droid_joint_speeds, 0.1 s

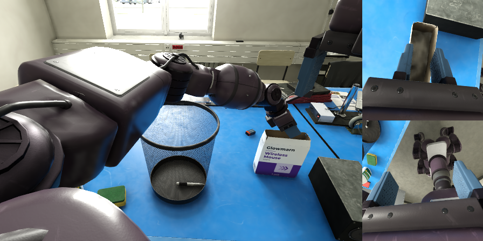R joints 107 29 -57 102 -74 105 -81, 451 85 527, 0 0 -100, 0 -100 0, 94. L joints 79 48 -84 58 123 -35 -43, 822 219 217, 44 -51 -74, -76 -65 -1, 32. Torso joints 238. Camera 161 66 638, 55 61 -57, 74 -67 0

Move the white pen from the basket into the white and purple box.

[0.01, -0.03, -0.01, -0.04, -0.01, 0.00, -0.01, 0.00, 0.41, 0.03, -0.33, -0.01, -0.23, -0.60, 0.47, 0.66, 0.000]
